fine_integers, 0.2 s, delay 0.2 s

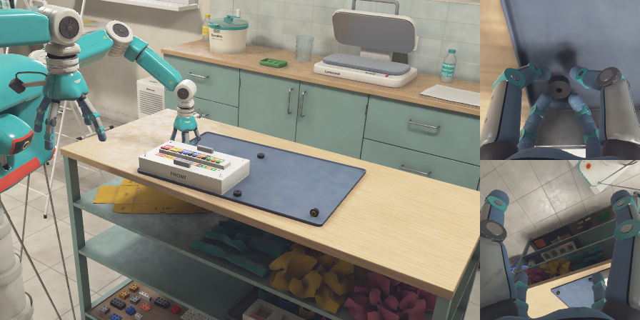R 392 -150 367, 0 0 -100, 0 100 0, 126, tips 0 -73 123, 72 0 123, 0 72 123, -72 0 123. L 351 627 21, -1 -2 -100, 88 48 -1, 34, tips 0 24 124, 23 0 123, 0 -23 123, -24 0 123. Base. Camera 969 -1023 756, -22 89 -40, 97 26 4
39175,-14963,36729,11,-31404,-4,12610,0,-7256,12321,7239,0,12327,0,7239,12327,-7238,0,12328,35059,62655,2095,16055,26957,-283,3403,0,2393,12357,2332,0,12317,0,-2350,12303,-2373,0,12294,0,0,0

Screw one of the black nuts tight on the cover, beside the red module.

39172,-14972,36688,8,-31410,-1,12610,0,-7253,12323,7235,0,12329,0,7235,12329,-7235,0,12329,35308,63466,2106,16077,26993,12,3536,0,2404,12370,2410,0,12342,0,-2428,12328,-2460,0,12306,-12,2,-1
